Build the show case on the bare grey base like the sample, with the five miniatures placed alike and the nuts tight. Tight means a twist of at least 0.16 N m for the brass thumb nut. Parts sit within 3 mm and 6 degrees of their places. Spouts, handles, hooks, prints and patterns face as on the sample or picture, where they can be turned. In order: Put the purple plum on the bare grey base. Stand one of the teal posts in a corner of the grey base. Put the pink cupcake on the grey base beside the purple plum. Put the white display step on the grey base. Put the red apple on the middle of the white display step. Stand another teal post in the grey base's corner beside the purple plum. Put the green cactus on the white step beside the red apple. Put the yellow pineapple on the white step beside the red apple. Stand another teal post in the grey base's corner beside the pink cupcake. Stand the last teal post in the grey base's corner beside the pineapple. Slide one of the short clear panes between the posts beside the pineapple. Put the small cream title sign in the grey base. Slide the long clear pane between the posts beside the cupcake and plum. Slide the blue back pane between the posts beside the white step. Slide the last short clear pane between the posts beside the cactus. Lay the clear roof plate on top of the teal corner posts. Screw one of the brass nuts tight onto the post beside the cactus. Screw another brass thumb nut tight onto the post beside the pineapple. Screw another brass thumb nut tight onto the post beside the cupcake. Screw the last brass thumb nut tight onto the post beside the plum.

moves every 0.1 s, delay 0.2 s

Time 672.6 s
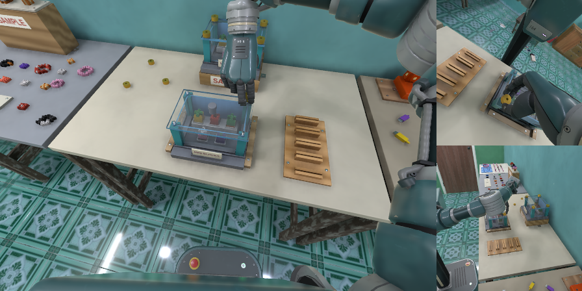C557 R520580340518598511481515403017t514530625i524561626m506561625r490543556l478542551e572523306 E502557

R499503500
R500502499
R500502500
R501502501
R502502501499500501500
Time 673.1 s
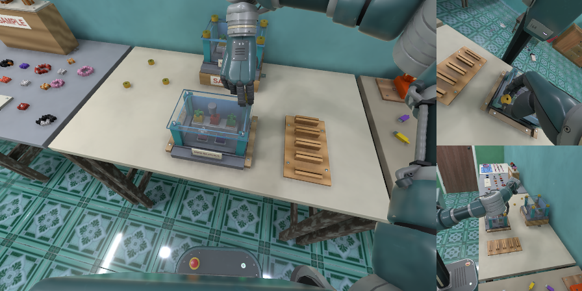C557 R520581341518598511481515403017t514530625i524561626m506561625r490543556l478542551e572524307 E502557

R503502501498500502500
R502499501497500506500
R502499501495500509500
R502500501493500510500
R501500500494500510500
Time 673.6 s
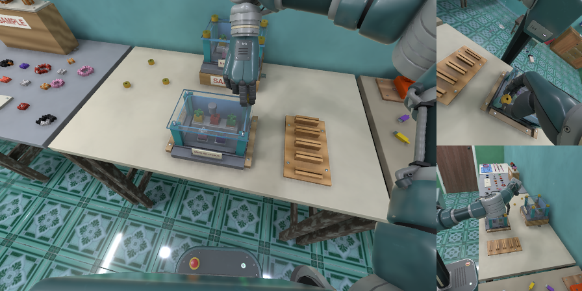C557 R521582341513599508480511403017t514530625i524561626m506562625r490543556l478542551e573526307 E502557

R500501499497500506500
R499501498499500502500
hold
hold
R499501499500505500500e501498499
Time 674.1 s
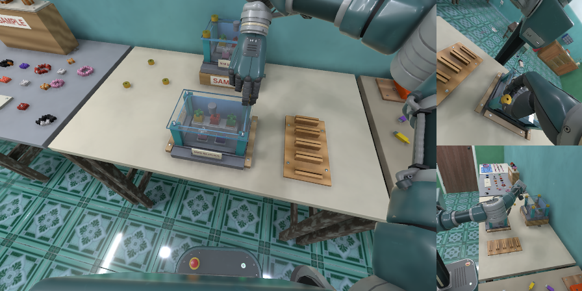C557 R521582341500600500479500402017t513530625i524561626m506561625r490543556l478542551e576531307 E502557

R499501499500510500500
R499501499500514500500
R499501499500519500500
R499501499500527500500t504517495i498489496e519500490
R499501499500534500500
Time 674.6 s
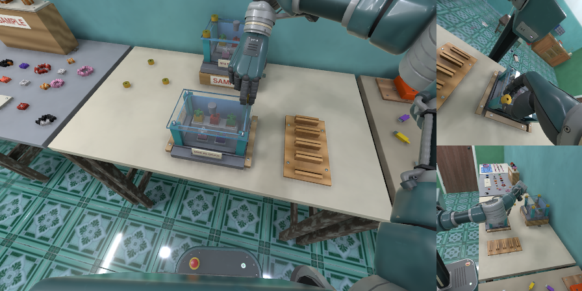C557 R521582342500600500464500407017t513530625i524561626m506562625r490543556l478542551e578530306 E502557

R499501499500543500500e531497480
R499501500500549500500
R499501500500551500500e535492469
R499501500500552500500
R500501500500552501500e526483467
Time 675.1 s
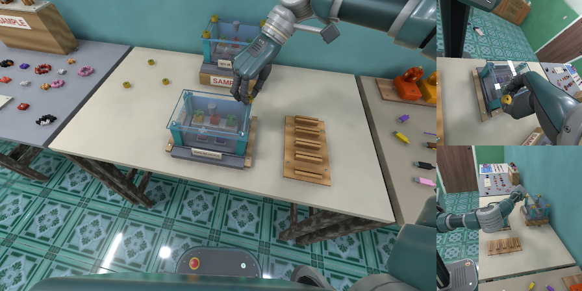C557 R521583342501600500411501455016t514529625i525560626m507561625r490543556l478542551e592529297 E502557

R500501499501551501500
R499501499501548500500e507469473
R499501499500544500500
R499501499500538500500e483454482
R499501499500532500500
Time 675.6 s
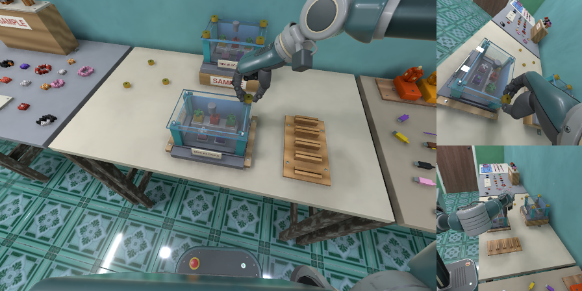C557 R521583343500600500410500544016t514530625i525561626m507561625r490543556l478542551e602517281 E502557

R499501499500528500500
R499501499500527500500e474468493
R500501498500528499500e480480497
R500501499500530500500e485489502
R500501499500532499500e492499508
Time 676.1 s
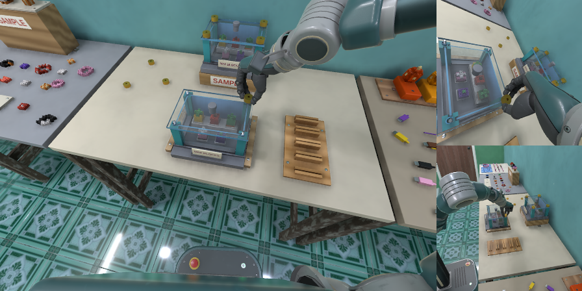C557 R522582343500600500448500586016t514529624i525560626m506561625r490543556l478542551e590495274 E502557

R500501499500536499500e496510516
R500500499500544499500e494517526
R500500499500550499500e488522535
R500500499500552499500e475513533
R500500499500552499500t504518495m500494498
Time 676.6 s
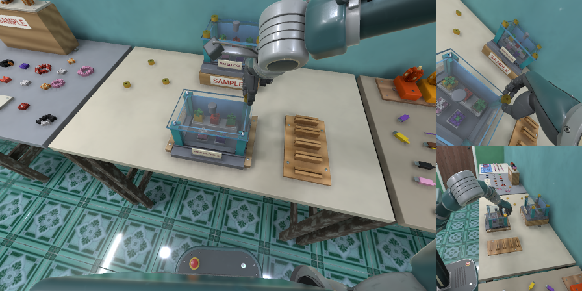C557 R522582342500600499515501599017t514529625i525560626m507561625r490543556l478542551e585496280 E502557

R499500498500551499500
R499500498500551499500e458498519
R499500499499552500500
R499500499499547500500
R499500499499537499500e478506511
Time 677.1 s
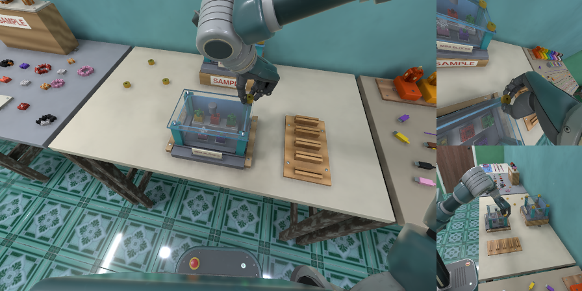C557 R522582342500600500590500544017t515529625i525560626m507561625r490543556l478542551e567498294 E502557

R499500498500525499500
R499500499500512500500
R499499499500503500500
hold
hold
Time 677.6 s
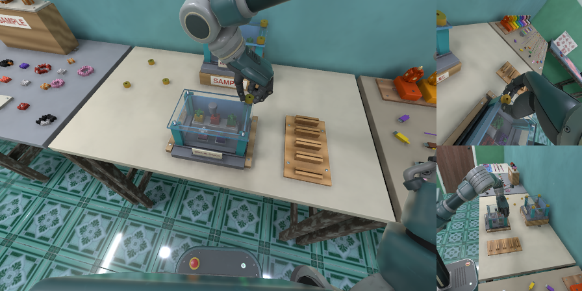C557 R522582342500600500600500496017t515529625i525560626m507561625r490543556l478542551e557501299 E502557

R499499499500499500500t501510497i498494498m500497498
R499499500500497500500t500501500i500499500m500499500
R499498500500493500500t500499500i500501500m500501500
R499498500500487500500t500499500i500501500m500502500
R499498500501472500500t500498500i500502500m500502500
R499499500501456500500t500498500i500502500m500503500e525493487
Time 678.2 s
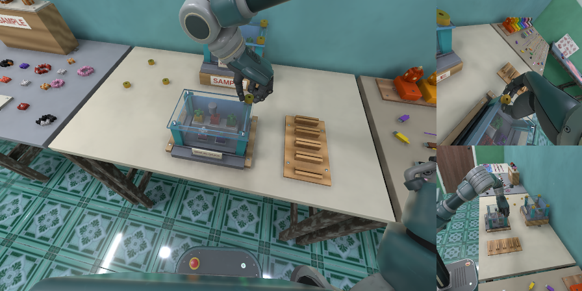C557 R522582342500600500600500501019t515528625i525562626m507562625r490543556l478542551e558500298 E502557

R499499499500449500500t500495500i500507500m500507500r500499502l500499501
R499499499500448500500t500497500m500506500r500498506l500500503e539500483
R499500499501448500500t500499500i499504500m500503500r500499505l500499504
R499500499501448500500r500499503l501498506e549512480
R499500498500448500500r500500502
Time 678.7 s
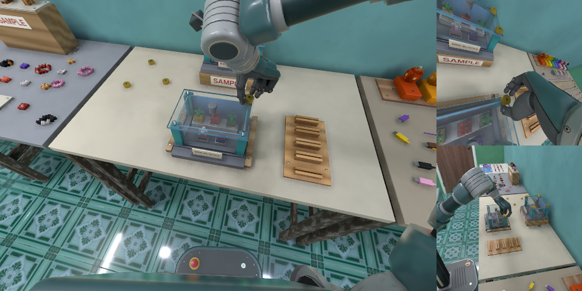C557 R522582342500600499571500570031t515523625i525568626m507569625r490542558l478541552e572498292 E502557

R499500498500448500500m499500500r500500502e548522478
R499500499501451501500t500501500r500500502l500500502
R499500500501455501500r500500502
R499501500500458500500r500500502
R499500500500460500500r500500502e521530496
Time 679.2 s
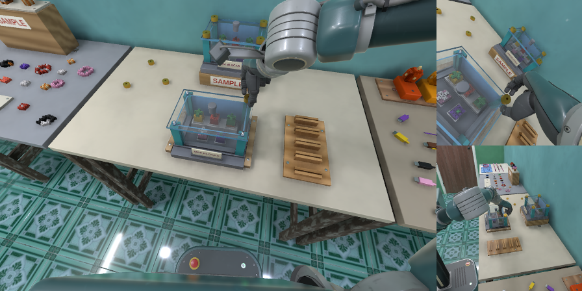C557 R521582342500600500483500599031t515524625i524569626m506569625r490541563l478539558e596508281 E502557

R499500500500461500500l501500500e521542502
R500500499500460500500r500499501e516552509
R501501499500459500500e509553513
R500500499501457500500e499543517
R499500499501453500500
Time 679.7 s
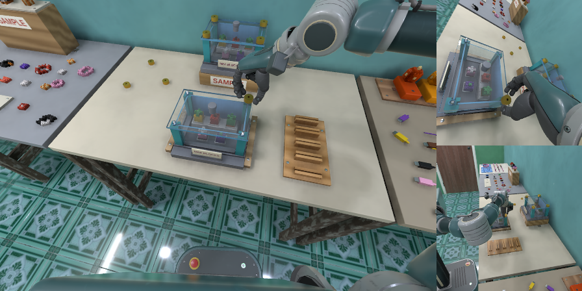C557 R521582342500600500420501560030t515524625i524569626m506569625r490541566l479539559e607527281 E502557

R499500499500450500500
R499500499500448500500
R499500499501447500500e468506531
R499500499501447499500
R499500498500448499500e460495529
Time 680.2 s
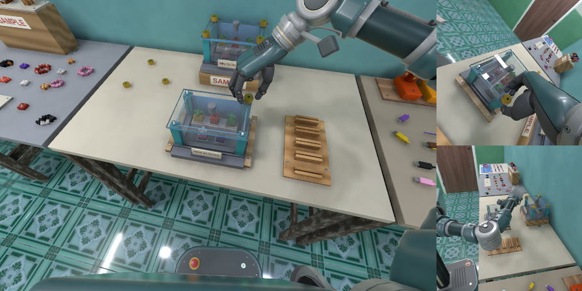C557 R521582342500600500403500477030t515524625i524569626m506569625r490540566l479539559e600542293 E502557

R499500499500448499500
R499499500501447499500e460494522
R499500499501447499500e461480517
R499499499501447498500e462463510
R499499499501447498500e464455503
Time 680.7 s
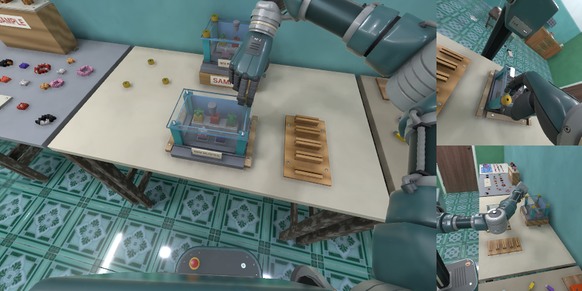C557 R521582341498600500465499406030t515524625i524569626m506569625r490540566l479539559e580541307 E502557

R499499500501451499500e469460499
R500500500501461499500e479473498
R500500500500473500500
R500500499500487500500e495495500
hold
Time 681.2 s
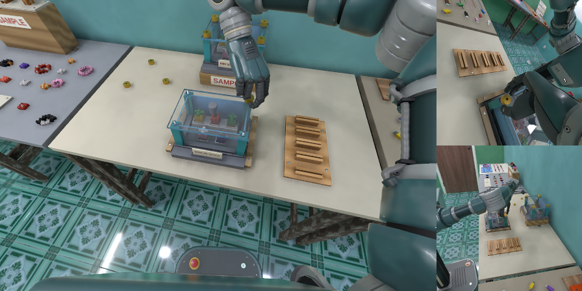C557 R521582342500600500551500414030t515524625i524569626m506569625r490540566l479539559e565522309 E502557

hold
hold
hold
R499500499500501500500t500506500i500494500m500495500
R499500499500503500500
R499499499500504500500i500495499m500495500
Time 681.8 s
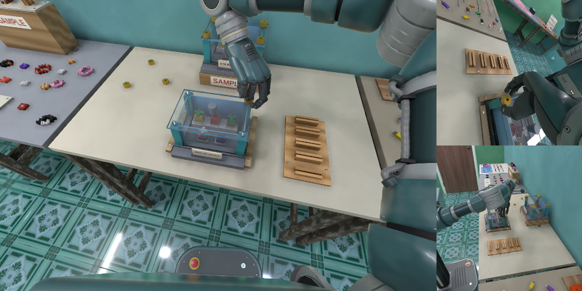C557 R522583341500600500561500421030t515525625i524569626m506569625r490540566l479539559e564521308 E502557

R499499499500504500500t500505498m500500499
R499500499500508500500t500503499m500499500
R499500499500513500500t500503499
R499499499500521500500m501500500e504502499
R499500498500530500500t501507498i499497499m500499499r500500499l500500499
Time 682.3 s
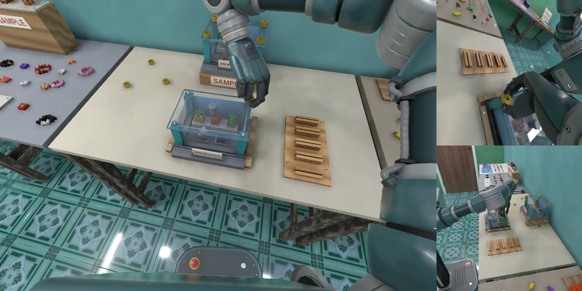C557 R521583342500600500551500414020t514528625i524563625m506564625r490540566l479539559e564522308 E502557

R499500498500541500500t502511497i499495499m500497498r500500497l500500497e516503496
R499500498500549500500t502511497
R499499498500552500500t502511497i499494499m500496499r500500497l501501497e530501488
R499500498500553500500i499494498r500500497e538508485
R499499499500554500500m500497499l501501498e545517482
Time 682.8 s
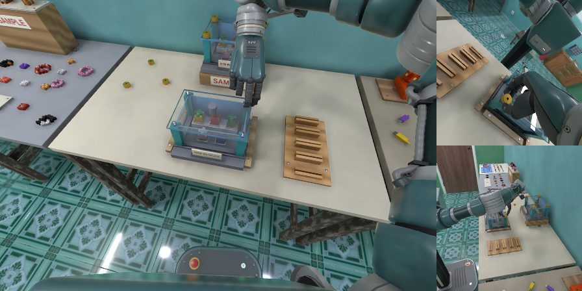C557 R521583341500600500483500401018t514530624i524563625m506563624r490540563l479539557e571523306 E502557

R499499499500554500500t502510497i499496498m500498499r500500497l500500498e547519478
R499499499500554500500t502509498i499496499l500500498
R498499499501553501500i499495499r500501497l500500498
R498499499501553500500t503511498i499494499m500497499l500501498e531488466
R498499499501553500500t502511497r500501498
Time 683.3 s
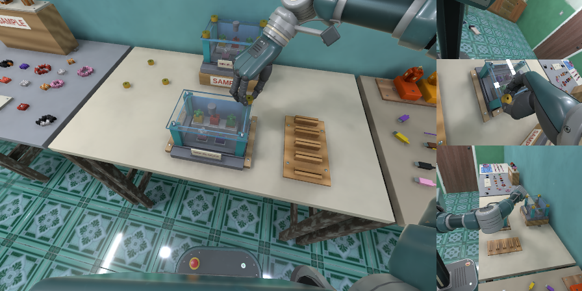C557 R521583341501600499408500461018t514530624i524563625m506563624r490540559l479540553e593528295 E502557

R498499499500549501500r500501499l500501499e513474471
R498499499500545501500t502508498i499496499r500501499l500501499
R498499500500540500500t502507499m500498500r500502499
R497499500500533500500t502506499i499497499m500499500r500501500e483459486
R497500499500529500500t502506499r500500501l501499501
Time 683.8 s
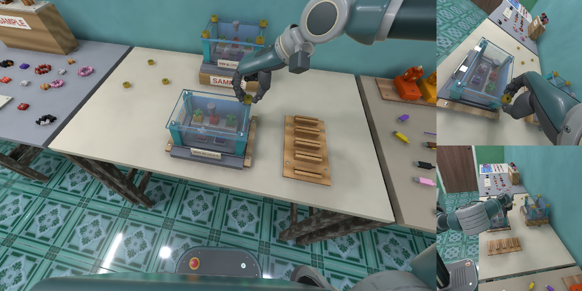C557 R521583342500600500412500548018t514530624i524563625m506563624r490542557l478542551e602516280 E502557

R498500499500528500500t502505499i500498499m500501500r500500502l501499502
R499500500500528499500t502504499i500499500r500499503l501499503e471467494
R499499500500529499500r500499503l500499503e479481499
R499499500500529500500t502503499r500499503l500499503e487491503
R499499500500530500500t502504499e492501509
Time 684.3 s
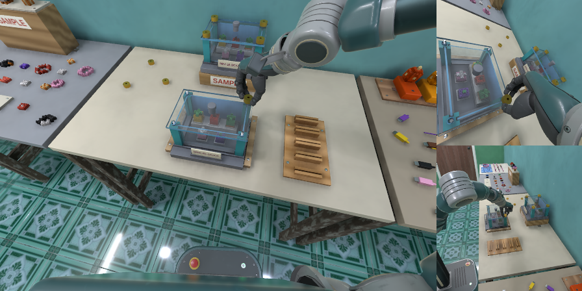C557 R521583342500600500450500587020t514529625i524563625m506564625r490541559l479541554e589494274 E502557

R499500501500539499500m500499500e494511519
R499499501500549499500t503506499i499497499m500498500e490518530
R499498501500553499500i499496499r499501499l500500499e484521537
R499498501500554499500r499501498l500500498
R499499501500554499500i500497499
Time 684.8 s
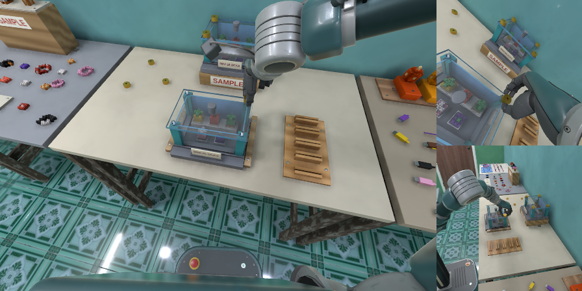C557 R521582342499600500520501598019t515529625i524563625m506564625r490541561l478540556e584496281 E502557

R499499500499555499500t501505499i500498499m500500499
R499499499499555499500t501504499r500500501l501500501
R499499499499553499500i500499500m500501500
R499498499499544499500t502506499m500499500r500499502e472507514
R499498499499534499500t502508498i499497499r500499500
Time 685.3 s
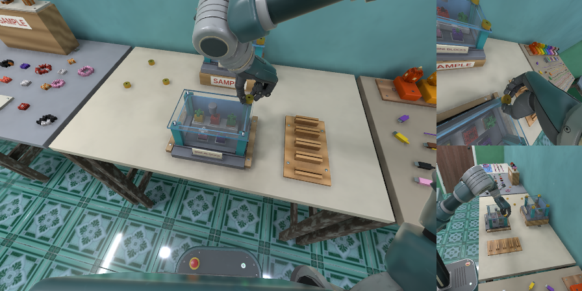C557 R522583342499600501593500536020t515529625i524563625m506564624r490542560l478540555e565498294 E502557

R499499499499519499500t502507498r500500499l500500499
R499499499499507500500t502506499
Rt502505499
Rt502507498
Rr500501499
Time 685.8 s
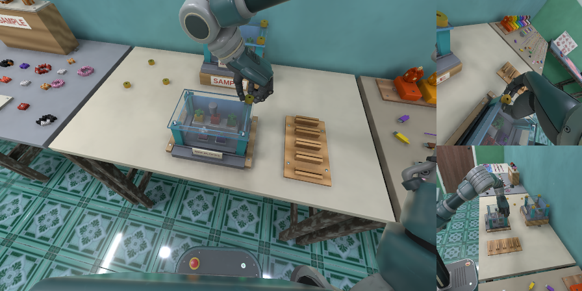C557 R522582342500600500600500496019t515529625i523563625m506563625r490541560l478540554e557501299 E502557

Rl501501499
Rt501504500i500498500
R499498498500498500500t500500501i500499500m500499500r500499501l500500501
R499498499500495500500t500499500i500501500m500501500r500499501l500499501
R499498499500492500500t500498500i500502500m500502500
R499498499500482500500i500502500m500503500
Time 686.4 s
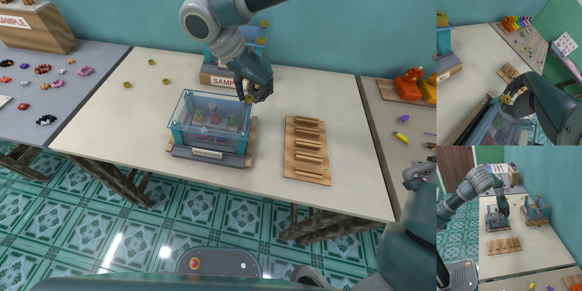C557 R522582342500600500600500498020t515528625i524563626m506563625r490541560l478540554e557501299 E502557

R499499499500465500500t500497500i500503500m500503500e518493489
R500500499501452500500i500504500m500503500r500500502l500500502
R500499498501448500500m500503500
R499499499500448500500r500500502e541502483
R498500499500448500500r500500502l500500502
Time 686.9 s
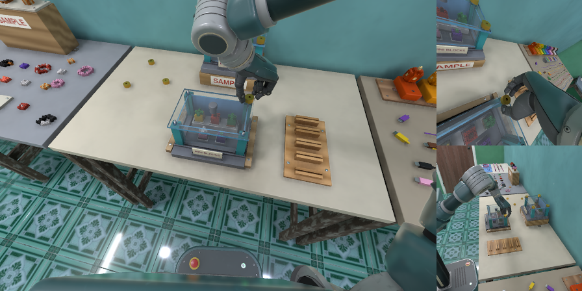C557 R522582342500600500585500553028t515525625i524568625m506568625r490541561l478540556e565498294 E502557

R498500499501448500500r500500502e548514480
R499500499501448500500r500500502
R499500499501450500500r500500502l501500501e546524479
R499500499500453500500l501500501
R499500499500456500500r500499501
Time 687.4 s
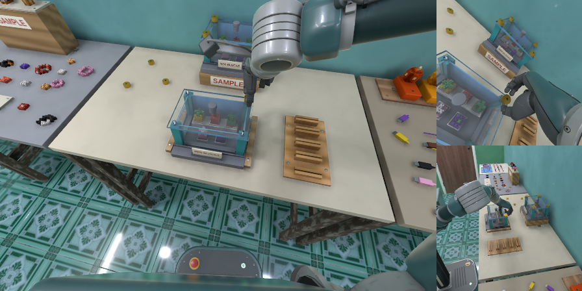C557 R521582342501600500503500600030t515524625i524569625m506569625r490541564l478540558e589503284 E502557

R499500500500459501500r500499501l500499501
R499500500500462501500e522534498
R500500500500462500500e519545505
R500501499500460500500e514551510
R500501499500459500500e506551515
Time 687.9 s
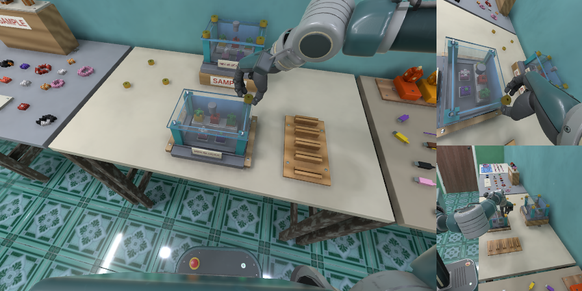C557 R521582342500600500432500573030t515524625i524569625m506569625r490540566l478539560e604518279 E502557

R500500499501456500500
R499500498501452500500
R498499498501449500500
R498500499500448499500
R499500500500447499500
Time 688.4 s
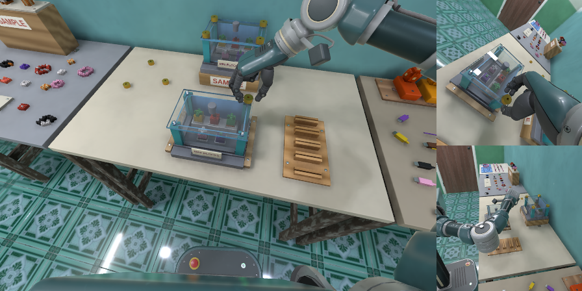C557 R521583342500600500400500500030t515524625i524569625m506569625r490540566l478539560e605539287 E502557

R499500499500447500500e462502531
R499500499500447499500e460494527
R499499499501448499500
R499499499501448499500e461490520
R500500499501447499500e463476514
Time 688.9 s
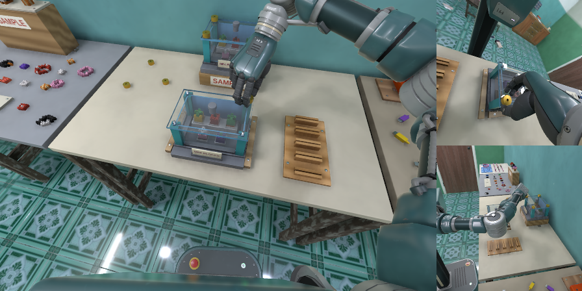C557 R521582341499600500444499417030t515524625i524569625m506569625r490540566l478539560e587542303 E502557

R499500499501447498500e463461508
R499500500501447498500e464455502
R500500500501454499500e471463499
R500500500501464499500e482478498
R500500500500477499500
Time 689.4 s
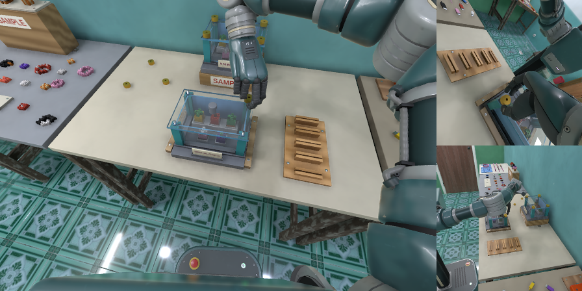C557 R521583341500600500537500407030t515524625i524569625m506569625r490540566l478539560e568528309 E502557

R500500499500490500500
hold
hold
Rt500503499i500499500
R498499499500502499500t500506499i500495500m500496500
